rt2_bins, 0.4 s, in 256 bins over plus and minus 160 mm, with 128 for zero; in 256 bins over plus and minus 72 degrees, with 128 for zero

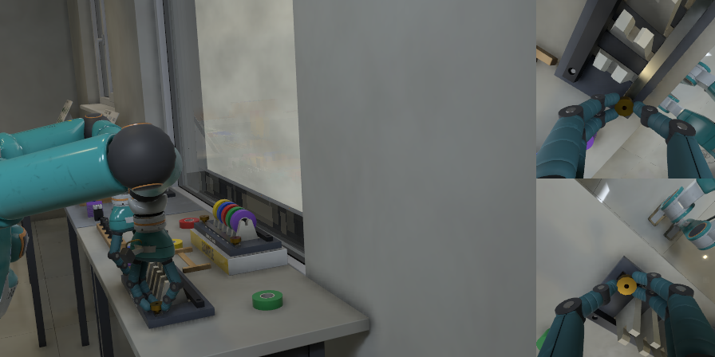R 397 -153 40, 0 -1 -100, -68 74 -1, 17, tips 0 -18 144, 12 17 145, -12 15 145. L 393 96 42, 0 1 -100, -84 -54 0, 16, tips 0 17 144, 12 -16 146, -12 -16 146. Base. Camera 182 -1313 487, 36 91 -18, 92 -38 -6

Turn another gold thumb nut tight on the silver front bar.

0 128 128 128 128 128 87 214 128 120 131 128 135 130 128 135 130 128 129 128 128 128 88 214 128 137 131 128 122 129 128 122 129 128 128 128
